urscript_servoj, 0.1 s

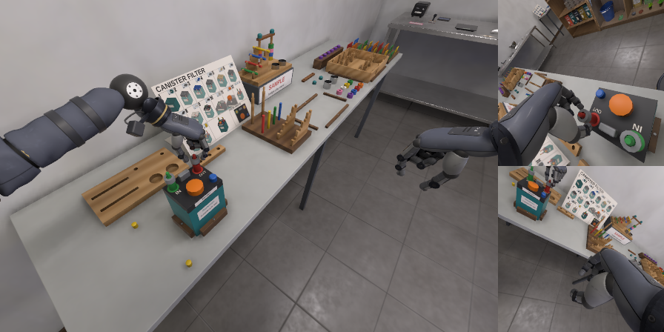R joints 111 101 -93 126 101 -70 -5, 385 -369 292, 0 0 -100, 85 52 0, 17, tips 15 24 124, 15 70 125, 7 43 74, -10 40 66, -22 39 60. L joints 81 35 -76 79 105 -70 -45, 584 101 204, 0 2 -100, -10 100 2, 18, tips 16 -23 124, 15 -70 125, 7 -42 70, -10 -41 60, -22 -40 55. Torso joints 769. Base. Head -6 46. Camera 130 -7 622, 69 -7 -72, -10 -99 0
servoj([1.9443, 1.7640, -1.6181, 2.2066, 1.7630, -1.2205, -0.0846]) # right
rq_move(209) # right
set_thumb([0.015, 0.024, 0.124]) # right
set_index([0.015, 0.070, 0.125]) # right
set_middle([0.007, 0.043, 0.074]) # right
set_ring([-0.010, 0.040, 0.066]) # right
set_little([-0.022, 0.039, 0.060]) # right
servoj([1.4051, 0.6051, -1.3280, 1.3739, 1.8403, -1.2241, -0.7842]) # left
rq_move(208) # left
set_thumb([0.016, -0.023, 0.124]) # left
set_index([0.015, -0.070, 0.125]) # left
set_middle([0.007, -0.042, 0.070]) # left
set_ring([-0.010, -0.041, 0.060]) # left
set_little([-0.022, -0.040, 0.055]) # left
set_torso([0.769])
set_base([0.000, 0.000, 0.0000])
set_head([-0.1002, 0.7987])

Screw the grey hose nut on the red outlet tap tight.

servoj([1.9419, 1.7648, -1.6213, 2.2078, 1.7595, -1.2160, -0.0851]) # right
rq_move(208) # right
set_thumb([0.015, 0.025, 0.124]) # right
set_middle([0.006, 0.043, 0.074]) # right
servoj([1.4251, 0.6946, -1.3933, 1.5782, 1.5998, -1.0290, -0.2339]) # left
rq_move(206) # left
set_thumb([0.016, -0.024, 0.124]) # left
set_middle([0.006, -0.044, 0.073]) # left
set_ring([-0.010, -0.039, 0.064]) # left
set_little([-0.021, -0.039, 0.058]) # left
set_torso([0.771])
set_base([0.000, 0.000, -0.0002])
set_head([-0.1029, 0.7984])
